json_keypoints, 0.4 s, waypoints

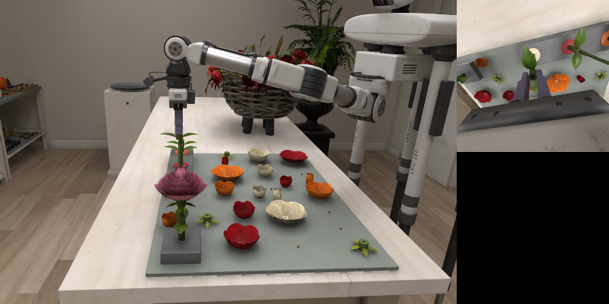R 897 38 1104, 0 0 -100, -20 -98 0, 16. Base. Camera 1053 999 1381, -29 -90 -33, -96 29 4
{"arm": {"points": [896.9, 37.9, 1224.4, 901.0, 55.5, 1104.4, 893.9, 20.5, 1104.3]}, "base": [0.0, 0.0, 0.000]}

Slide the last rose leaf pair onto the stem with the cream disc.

{"arm": {"points": [896.8, 37.7, 1176.5, 900.8, 55.1, 1056.6, 893.9, 20.5, 1056.5]}}
